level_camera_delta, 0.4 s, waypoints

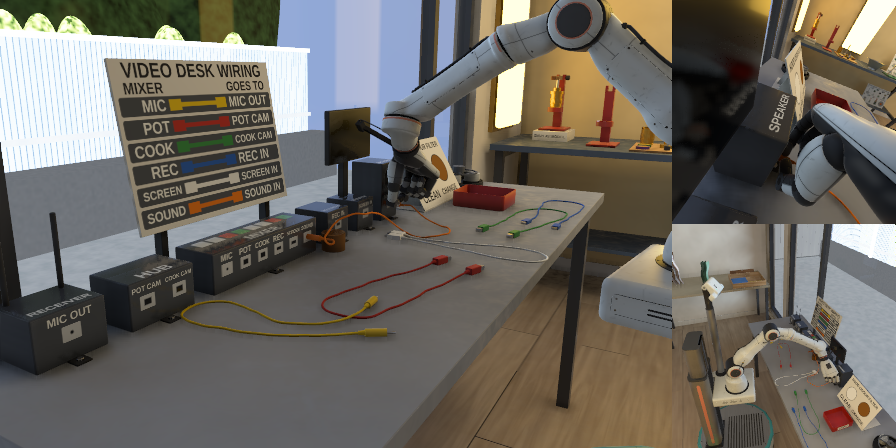R 159 338 1513, -21 96 18, 60 -2 80, 0, tips 19 53 154, 26 77 157, 10 65 88, -14 62 79, -32 60 72. Base. Camera 372, 0 25 97, 100 0 0

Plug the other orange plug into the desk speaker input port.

R490499504500499500500t507519491i504480488m500500500r500500500l501500500 B500500500
